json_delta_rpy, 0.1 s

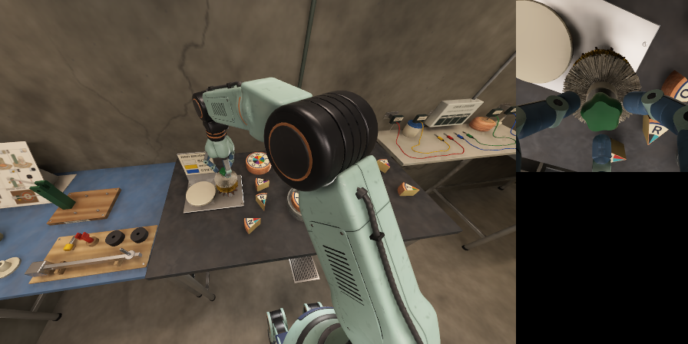R 511 258 162, 0 0 -100, -16 -99 0, 43, tips 0 -30 146, 25 15 147, -25 14 147. Base. Camera 51 198 628, 67 -10 -73, -15 -99 0

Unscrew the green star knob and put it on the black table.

{"arm": {"rotation": {"roll": 0.0, "pitch": 0.0, "yaw": -12.0}}}
